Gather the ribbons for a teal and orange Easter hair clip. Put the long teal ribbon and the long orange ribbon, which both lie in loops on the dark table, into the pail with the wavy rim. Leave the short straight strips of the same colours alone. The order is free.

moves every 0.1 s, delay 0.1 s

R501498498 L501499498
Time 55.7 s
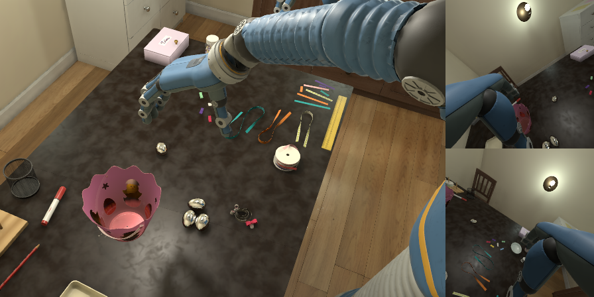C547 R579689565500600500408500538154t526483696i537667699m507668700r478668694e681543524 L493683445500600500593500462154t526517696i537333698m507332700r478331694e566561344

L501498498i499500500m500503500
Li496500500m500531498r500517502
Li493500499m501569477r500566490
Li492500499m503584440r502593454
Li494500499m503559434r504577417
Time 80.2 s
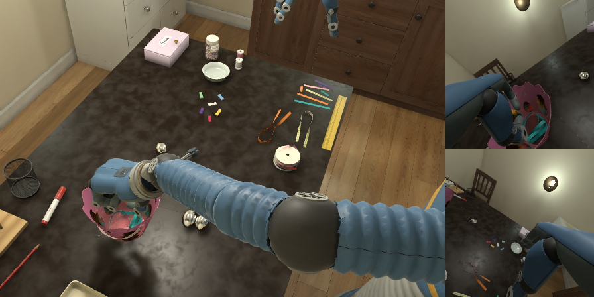C547 R579689565500600500407500538154t526483696i537667699m507668700r478668694e681543525 L449750427492600504589509455007t529449676i532401678m511430619r482435606e541629332

hold
L502486498
L502472498e500493498
L503455500
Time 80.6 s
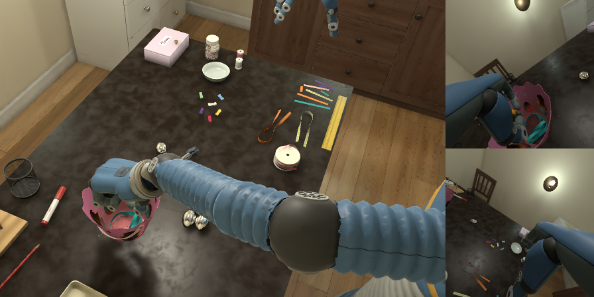C547 R579689565500600500408500538154t526483696i537667699m507668700r478668694e681543525 L449748427492600504589509455007t529449676i532401678m511430620r482435606e541629332

L507449503
L518451513500499499500
L529459524500498498500
L541478535501497497500
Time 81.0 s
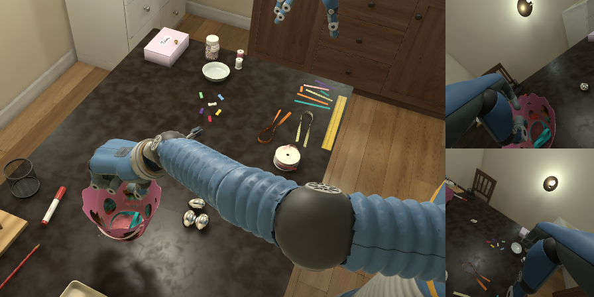C547 R580689565500600500408500538154t526483696i537667699m507668700r478668694e682543525 L452731430491599505589510456007t529449676i532401678m511430620r482435606e542618328

L546494541501496497500
L549507543502496496500e501507532
L550510545502496497500e501512535
L549511544502496497500
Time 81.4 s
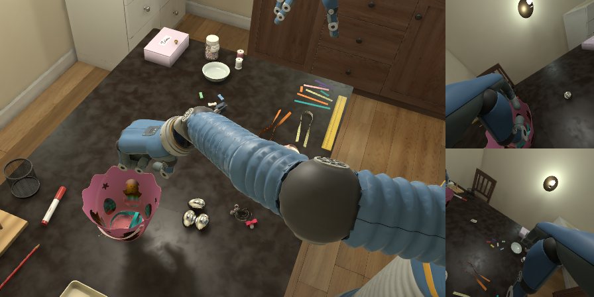C547 R579689565500600500408500538154t526483696i537667699m507668700r478668694e681543525 L468729444494600507592508461007t529449676i532401678m511430620r482435606e543613334

L549510544502496497500
L549510544502496497500
L549510544502496497500
L549511544502496497500e508515541
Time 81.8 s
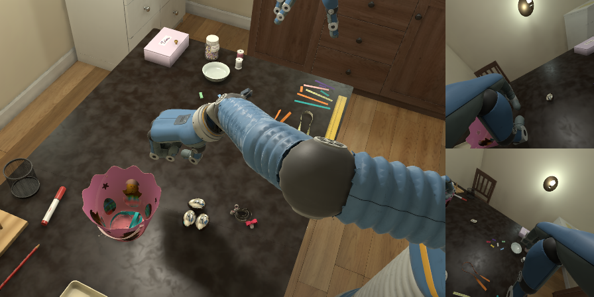C547 R579689565500600500408500538154t526483696i537667699m507668700r478668694e681543524 L485733460497599509594506467007t529449676i532401678m511430620r482435606e544615345

L548510543502496497500e509517542
L548510543502497498500e510520542
L547509543502497498500
L548510543502496498500
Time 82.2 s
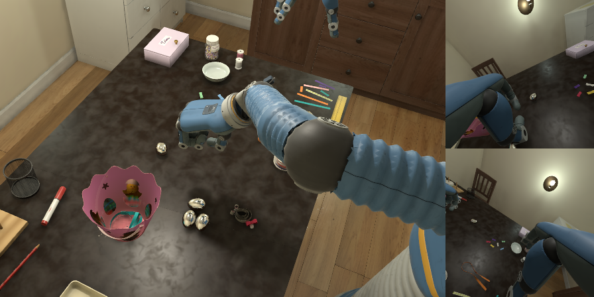C547 R579689565500600500408500538154t526483696i537667699m507668700r478668694e681543524 L503737476499599512596504472007t529449676i532401678m511430620r482435606e547618358

L548511543503496497500
L547511544503495498500
L546514542503495497500
Re494507506 L547518542503495498500e523530544
